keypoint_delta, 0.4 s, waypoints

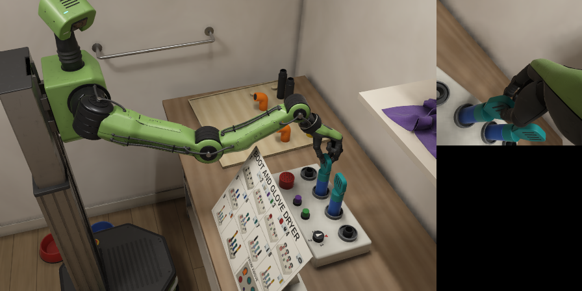R 326 973 1018, 8 95 -30, 96 1 29, 8, tips 14 34 124, 24 57 125, 4 56 125, -10 43 56. Base. Camera 1187, -1 67 75, 100 2 0

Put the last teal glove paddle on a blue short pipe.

R501514500505500502491500498t504531486i497485494m501483491r500500500 B500500499
